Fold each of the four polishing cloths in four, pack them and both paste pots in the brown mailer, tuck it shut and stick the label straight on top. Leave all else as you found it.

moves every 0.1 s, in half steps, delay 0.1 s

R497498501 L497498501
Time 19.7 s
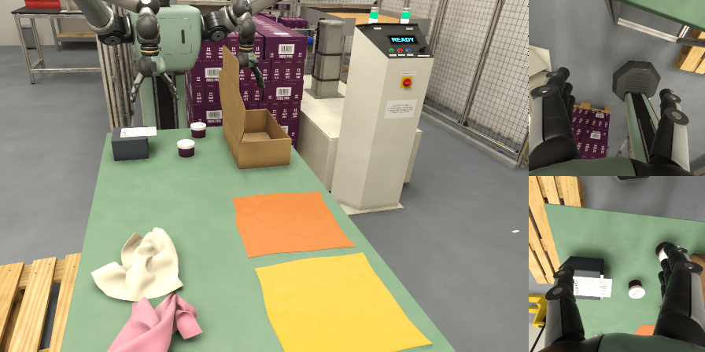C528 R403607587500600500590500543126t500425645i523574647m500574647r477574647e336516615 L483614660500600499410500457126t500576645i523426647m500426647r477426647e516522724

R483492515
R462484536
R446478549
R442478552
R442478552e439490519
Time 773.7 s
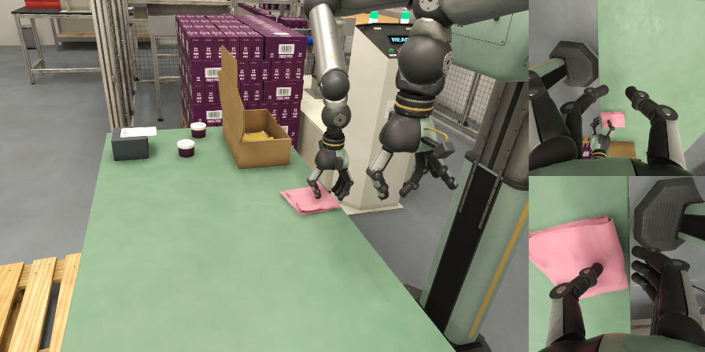C528 R550641488503600500596497526042t500470644i523530647m500530646r477530647e541522544 L561586400500600500403500474024t500522645i523397629m500480647r477398629e619486364

R509506504495500517500t500500501e501508503
R509510506493500523500e502508501
R509510506492500525500t500499501
R507510505494500526500
R507512505494500526500t500499500e507530499
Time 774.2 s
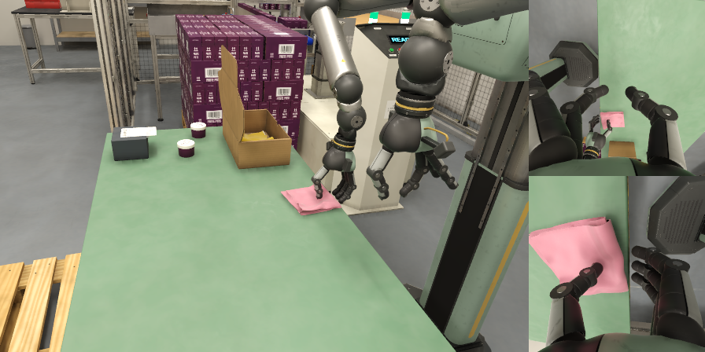C528 R551643489484599495595517526042t500470645i523530647m500530646r477530647e541523545 L561586400500600500403500474024t500522645i523397629m500480647r477398629e619486363

R505510504494500521500e508536507
R505508504495500517500t500499500e506530507
R503506503497500512500e506522502
hold
hold
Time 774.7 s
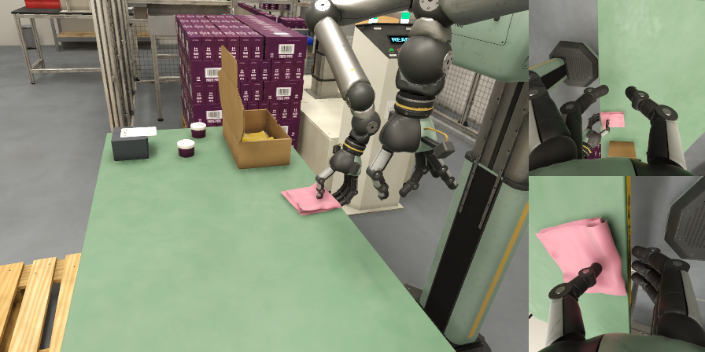C528 R552645489468594491591533525044t500469645i523530647m500530646r477530647e542530545 L561586400500600500403500474024t500522645i523397629m500480647r477398629e619486364

hold
R505502504499502502500t500503500i500497500m500497500r500496500
R509502506498502506500t500507500i500493500m500494500r500493500
R510502506496500509500t500510500i500490500m500491500r500490500
R513502505498500510500t500512500i500489500m500489501r500489500e507524503
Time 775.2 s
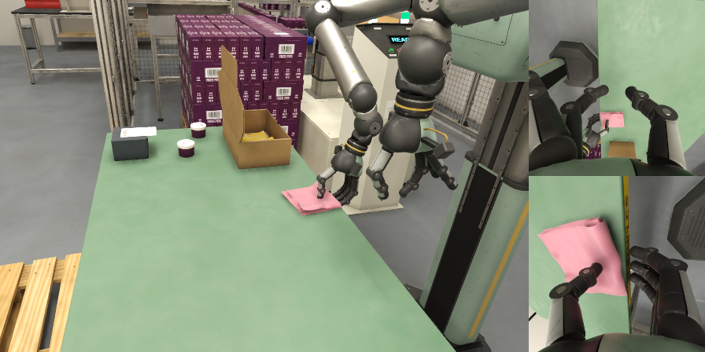C528 R552645489465593491590536524038t500470645i523526647m500526646r477525647e543531545 L560586400500600500403500474024t500522645i523397629m500480647r477398629e619486364

R513504505497500512500t500498500i500488500m500489501r500488500e509530506
R513504505497500514500t500502499i500496500m500496500r500498499e509530506
R510504506497500514500t500509498i500497499m500498499r500496499
R509500506497500512500r500498499
R511498504496500509500t500510498m500500499r500497499
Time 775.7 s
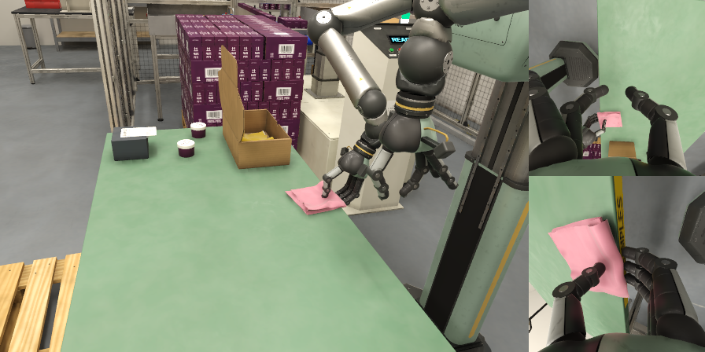C528 R555645490454588488585547523024t500475645i523516646m500517646r477516646e545538545 L561586400500600500403500474024t500522645i523397629m500480647r477398629e619486364

R511500504496500509500t500500501m500499500r500499500
R511498504497500507500t500501501i500496501m500496501r500497501
R511498504500500506500t500503501r500497501
R507498503500500506500t500505500m500496500
R506498502t500506500
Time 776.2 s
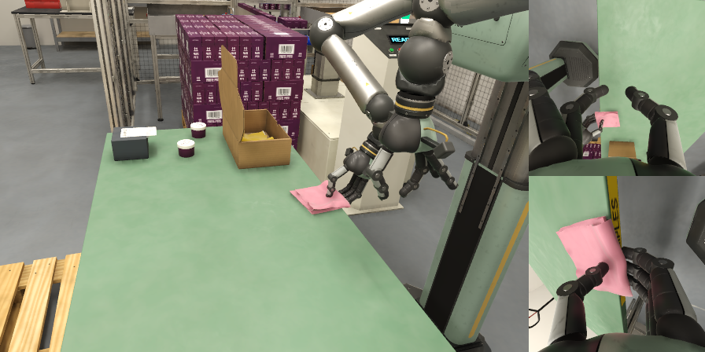C528 R557645490448584486581554522017t500479645i523512647m500514647r477513647e547542544 L561586400500600500403500474024t500522645i523397629m500480647r477398629e619486364

R506496502499500502500t500506500
R506496502t500504498i500497499m500498499r500497499
R503498503t500513494i500492497m500492497r500492497
Rt500520490i500488495m500488496r500488495
Rt500515494i500492497m500492498r500491497
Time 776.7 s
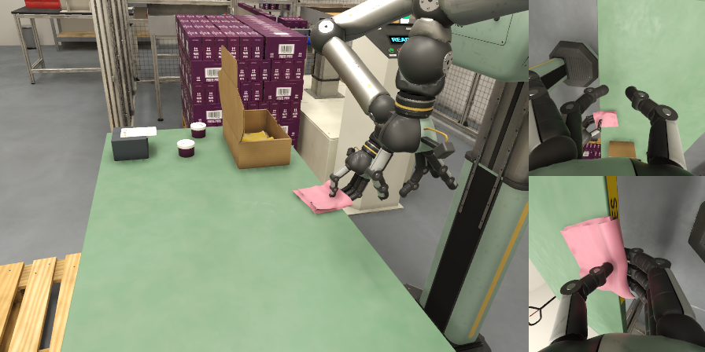C528 R557644490447584486581555522003t500488643i523507645m500509645r477508645e547543544 L561586400500600500403500474024t500522645i523397629m500480647r477398629e619486364

Rt500509497i500497499m500495498r500497499
Rt500506498m500495498
Rt500504501i500508503m500500501r500509503
Rt500510497
Ri500507502
hold
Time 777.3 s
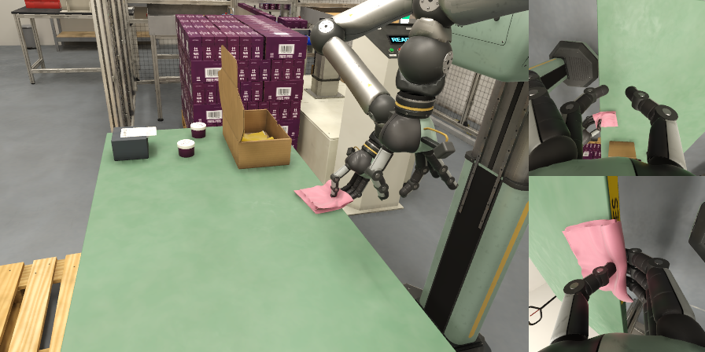C528 R557644490447583486580555522002t500491643i523508646m500511647r477509646e547543544 L561586400500600500403500474024t500522645i523397629m500480647r477398629e618486364

hold
hold
Rt500508496
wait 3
R499486502500500496500
R496466500502500490500
R482444497505500483500
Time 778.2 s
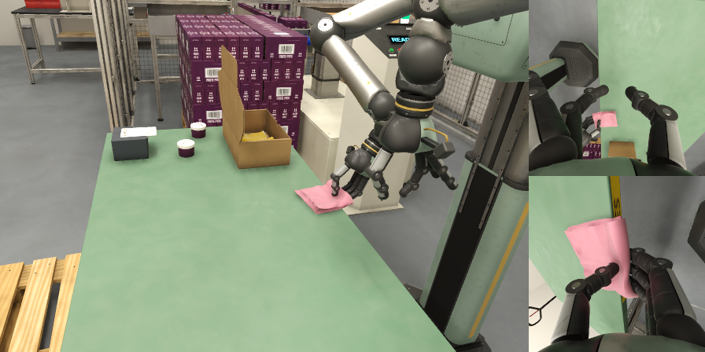C528 R557642490448584486581554522000t500495642i523511647m500513648r477511647e547542545 L561586400500600500403500474024t500522645i523397629m500480647r477398629e618486364

R472432495508500475500
R462426491507500471500e474418528
R457428489508500469500e477422530
R454428490508500469500
R458430492507500471500
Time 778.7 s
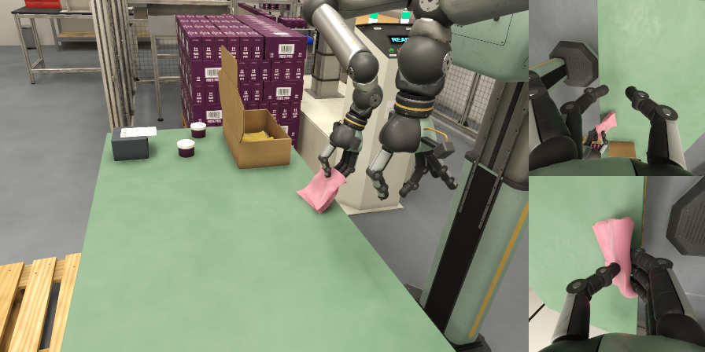C528 R548624488471595492592530525000t500496641i523512647m500514648r477512647e541526552 L561586400500600500403500474024t500522645i523397629m500480647r477398629e619486364

R462436493507502473500e491432507
R463442496506508474500e494436493
R468452498505518483500e497456492
R476462501501528492500e499468493
R479468504500532496500e499464497
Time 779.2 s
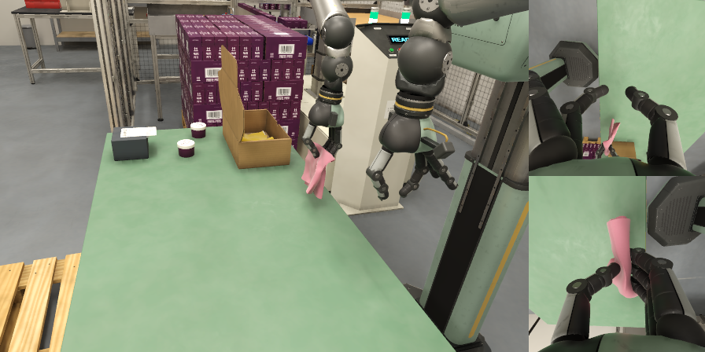C528 R539609486491600498598509516000t500496641i523512647m500514648r477512647e539510554 L561586400500600500403500474024t500522645i523397629m500480647r477398629e619486363

R482472508500532496500e500474500
R481474510500534496500e500486504
R481476510499534497500e501478503
R483478510501532498500e501470498
R484480513501532496500e502466494
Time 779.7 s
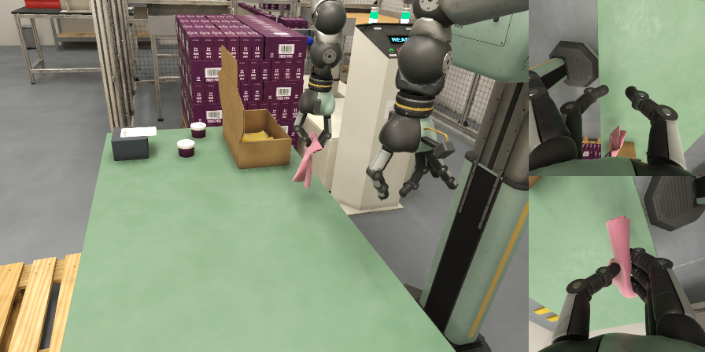C528 R533602488494600500599506485000t500496641i523512647m500514648r477512647e539503555 L560586400500600500403500474024t500522645i523397629m500480647r477398629e619486363

R484482513500532496500e503472499
R482482512499534497500e502480505
R483484515501534498500
R485486516500534500500
R486486514500532500500
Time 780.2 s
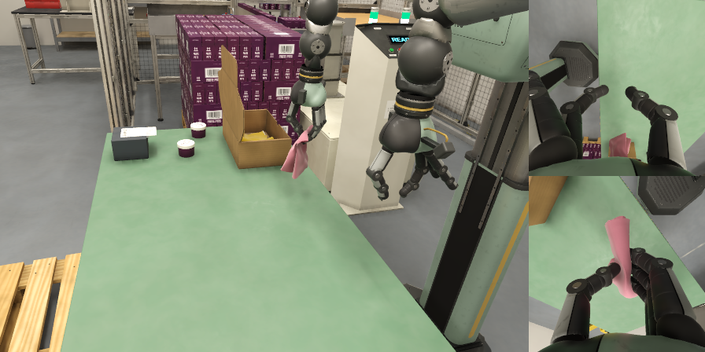C528 R528597491497600502589504455000t500496641i523512647m500514648r477512647e539496555 L561586400500600500403500474024t500522645i523397629m500480647r477398629e619486363

R487486516500532500500e501488507
R486488518500532500500e503478503
R486488518500532500500e502484505
R486488520500534500500e501496513
R484488524500534500500e501500513
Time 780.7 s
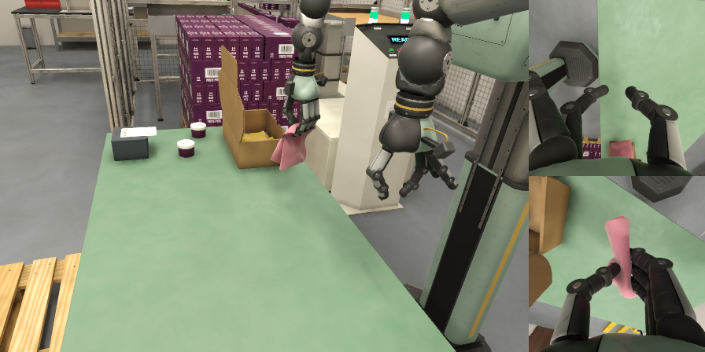C528 R524594495498600503571503429000t500496641i523512647m500514648r477512647e540493558 L561586400500600500403500474024t500522645i523397629m500480647r477398629e619486363

R483490526500532500500e501502513
R483490527500532500500e503490514
R481490531500532500500e504482510
R476488538500534500500e504488517
R471488551502532501500e504496527
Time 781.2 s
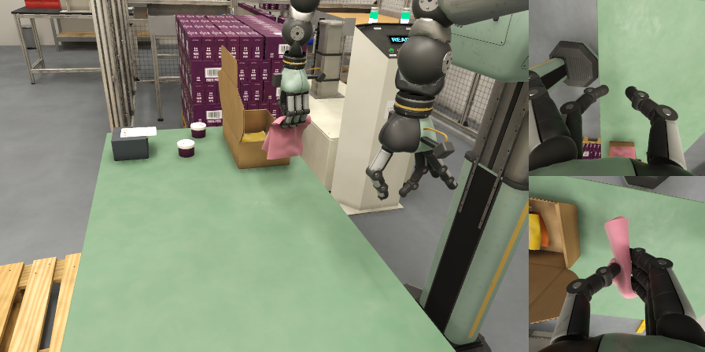C528 R518592502499600503545504411000t500496641i523512647m500514648r477512647e541490563 L560586400500600500403500474024t500522645i523397629m500480647r477398629e619486363

R466490564502528501500e507496537
R465492570502524501500
R466492575502522501500
R471494579502518501500
R475498578502512501500
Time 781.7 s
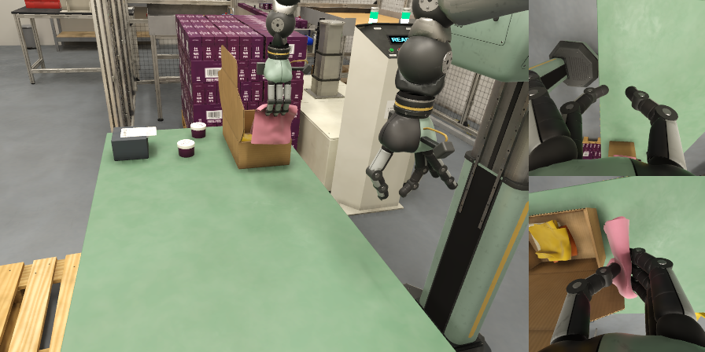C528 R509589520499600505522505403000t500496641i523512647m500514648r477512647e543489574 L560586400500600500403500474024t500522645i523397629m500480647r477398629e619486363

R478498577504506501500
R478498577504504501500
R477500579e514498536
R480502578502502501500e513498531
R480500578504504501500e512502529
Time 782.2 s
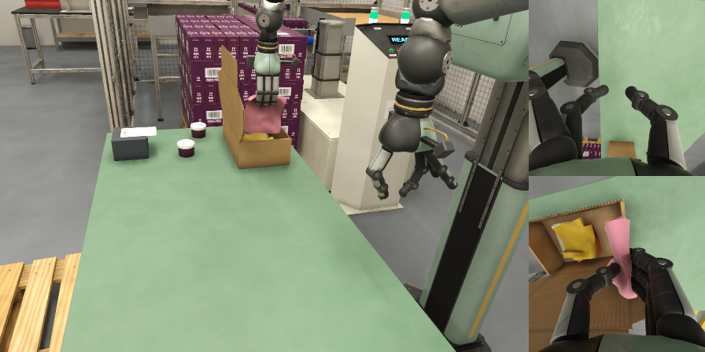C528 R502590541499600507517507402000t500496641i523512647m500514648r477512647e547490586 L560586400500600500403500474024t500522645i523397629m500480647r477398629e619486363

R481502574504504501500e511506526
R487502559e510500519
R491500544502502501500e504504510
R495498524e501502503
hold
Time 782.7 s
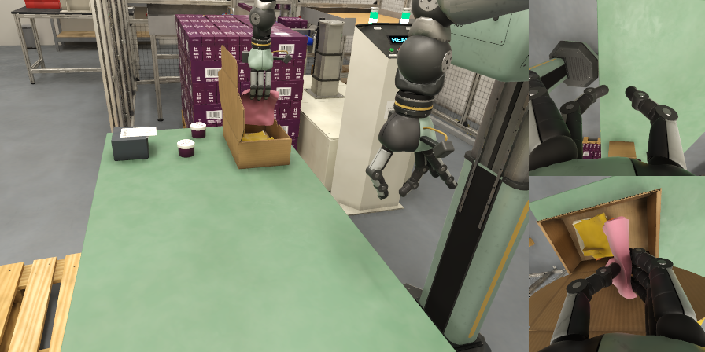C528 R498590557499600509514509401000t500496641i523512647m500514648r477512647e551490594 L560586400500600500403500474024t500522645i523397629m500480647r477398629e619486363

hold
hold
hold
hold
R503498499
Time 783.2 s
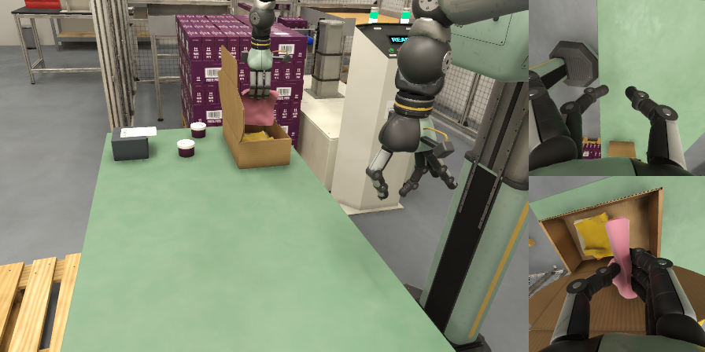C528 R498590557499600509514509401000t500496641i523512647m500514648r477512647e551490594 L560586400500600500403500474024t500522645i523397629m500480647r477398629e619486363

hold
hold
R504498500
hold
hold
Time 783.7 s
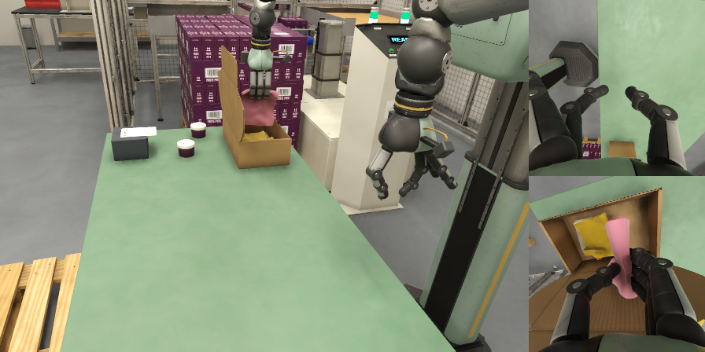C528 R498590557499600509514509401000t500496641i523512647m500514648r477512647e550490594 L560586400500600500403500474024t500522645i523397629m500480647r477398629e619486363

hold
hold
hold
hold
hold
hold
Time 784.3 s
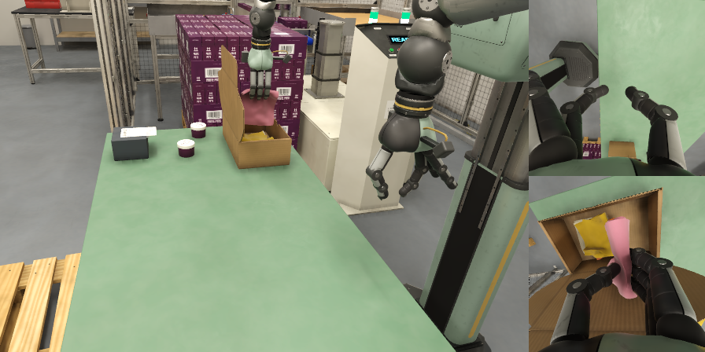C528 R498590557499600509514509401000t500496641i523512647m500514648r477512647e550490594 L560586400500600500403500474024t500522645i523397629m500480647r477398629e619486363

R500502511
R497508525
R493512540
R490514548
R490516552502500501500
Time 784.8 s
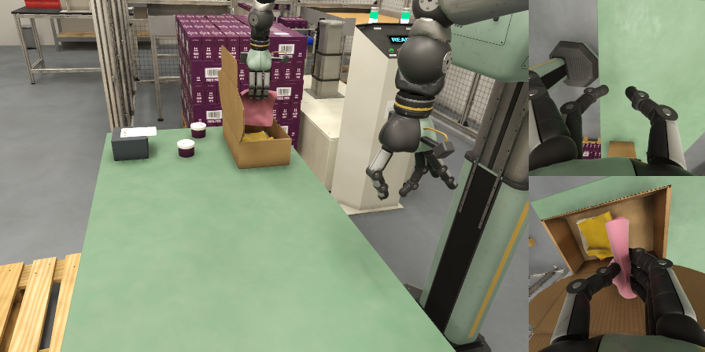C528 R497592561499600509514509401000t500496641i523512647m500514648r477512647e551491596 L560586400500600500403500474024t500522645i523397629m500480647r477398629e619486363

R490516552
R488514551502500501500
R488514551502500501500
R487514553
R489514554502500501500
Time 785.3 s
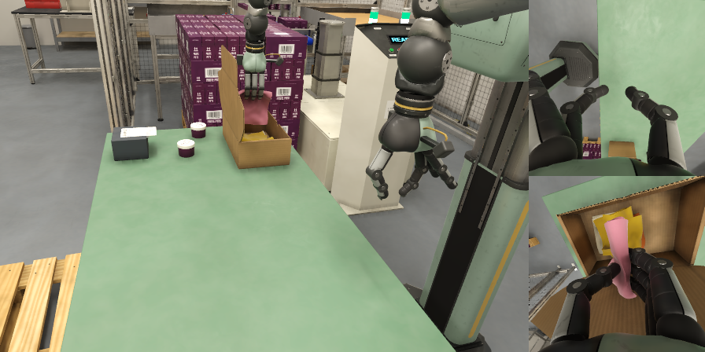C528 R492597577499599510514510402000t500496641i523512647m500514648r477512647e553495600 L560586400500600500403500474024t500522645i523397629m500480647r477398629e619486363

R489514554504500501500
R490514552
R490520548504500501500
R493530540
R496540526504500501500e492538493
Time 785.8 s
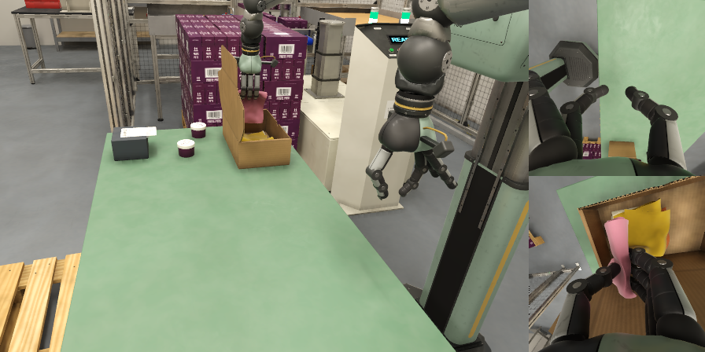C528 R489602590498599512514512402000t500496641i523512647m500514648r477512647e554498602 L560586400500600500403500474024t500522645i523397629m500480647r477398629e619486363

R499546513504500501500e490546487
R504538501504500500500
R504526491504500501500
R508516486504500501500
R507510481504500501500
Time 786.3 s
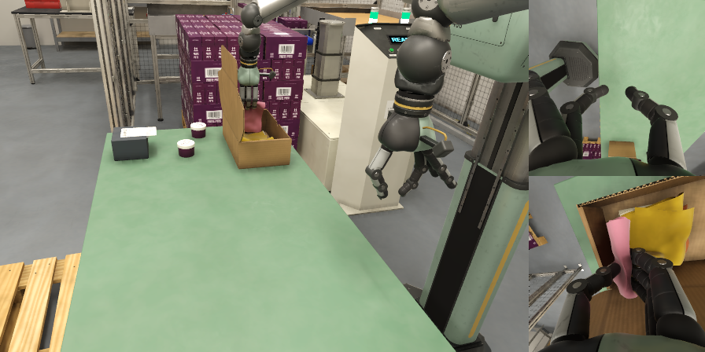C528 R488612593498599515514515402000t500496641i523512647m500514648r477512647e552506600 L560586400500600500403500474024t500522645i523397629m500480647r477398629e619486363

R510512474506500502500
R511516468508500501500
R512516466510500502500
R512516464510500502500
R512516464508500501500
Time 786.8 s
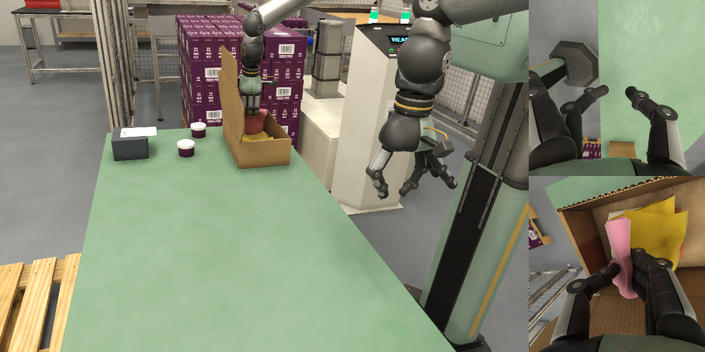C528 R490617586497598522514522403000t500496641i523512647m500514648r477512647e550508596 L560586400500600500403500474024t500522645i523397629m500480647r477398629e619486363

R512516466510500502500
R512516466510500502500
R513518467510500502500
R513518468510500502500
R512518466512500503500
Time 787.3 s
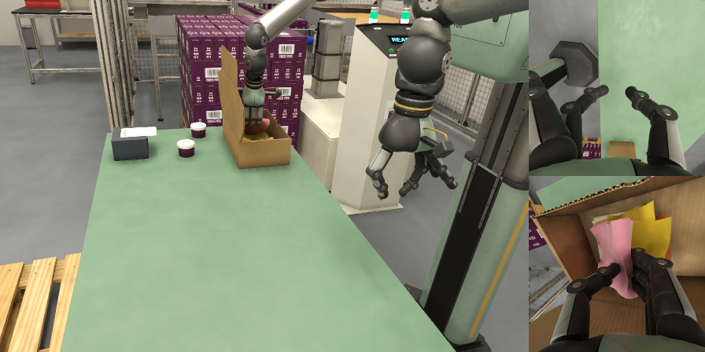C528 R493622576495595532514532406000t500496641i523512647m500514648r477512647e545512586 L560586400500600500403500474024t500522645i523397629m500480647r477398629e619486363

R512520466513500501500
R511522468513500501500
R512524470514500501500
R510520474514500503500
R508516480512500503500
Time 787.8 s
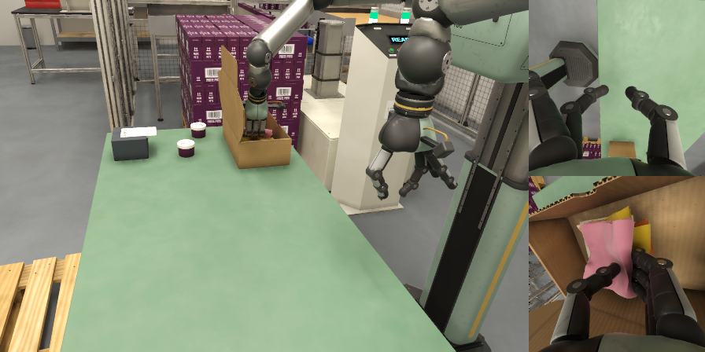C528 R495628568494590542513543410000t500496641i523512647m500514648r477512647e542517575 L560586400500600500403500474024t500522645i523397629m500480647r477398629e619486363

R506510485508500501500
R507504494
hold
hold
hold
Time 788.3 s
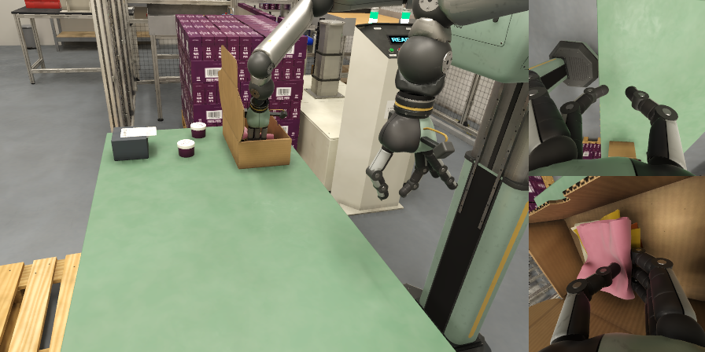C528 R496630565493588548512548413000t500496641i523512647m500514648r477512647e541520568 L560586400500600500403500474024t500522645i523397629m500480647r477398629e619486363

hold
hold
R503498499496500500500t500486505i500502500m500499498r500502500
R501500498492500499500t500480505i500506500m500503498r500506500
R501500496488500497500t500475504i500508500m500507497r500508500
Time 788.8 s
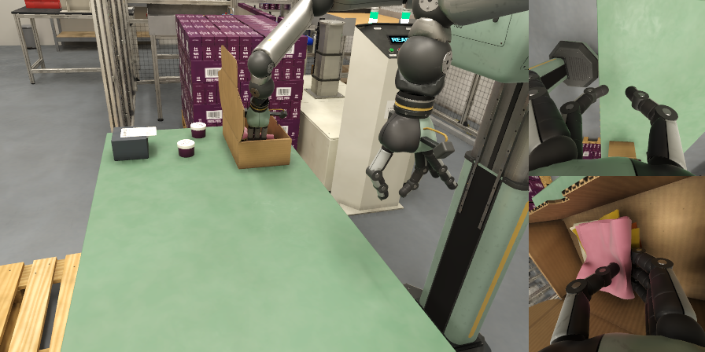C528 R496630565493589546513546412004t500492643i523512647m500513647r477512647e541520569 L560586400500600500403500474024t500522645i523397629m500480647r477398629e619486363

R504498491484500498500t500487501m500507499
R505498487481500499500t500496500m500504500e504490523
R506498485482500497500t500502499e505488519
R505498483482500497500
R505496483481500499500
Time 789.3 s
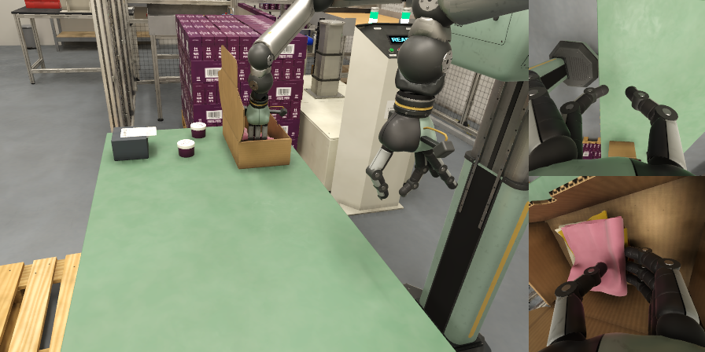C528 R496631561496595532514532406026t500477645i523520647m500520646r477520647e542517575 L561586400500600500403500474024t500522645i523397629m500480647r477398629e619486363

R504494484481500499500
R504492489482500497500t500501500
R505484493482496497500
R504472495482494497500
R504460501484492498500
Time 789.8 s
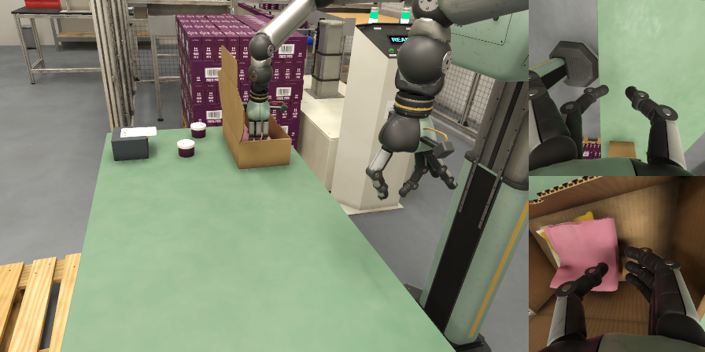C528 R497628557497599515516515403024t500478645i523520647m500520646r477520647e545515584 L560586400500600500403500474024t500522645i523397629m500480647r477398629e619486363

R501450509486492499500
R500442517488492497500
R500438526491492496500
R500448526491492496500
R499458523492492499500
